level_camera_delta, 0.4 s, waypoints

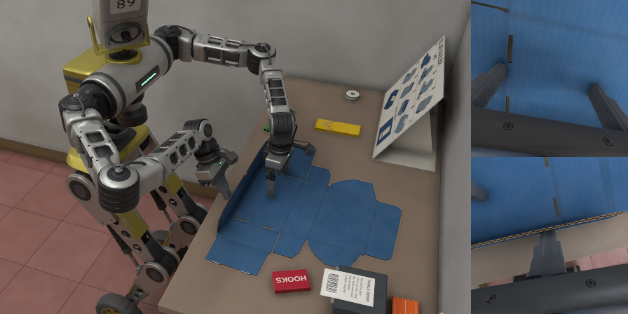R -29 920 979, 34 93 -15, -40 0 -92, 0. L 122 971 1089, 1 100 0, -42 0 -91, 109. Base. Camera 985, 0 63 78, 100 1 0

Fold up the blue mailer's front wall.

R539527483500503499501 L498515501501501501501 B500500500
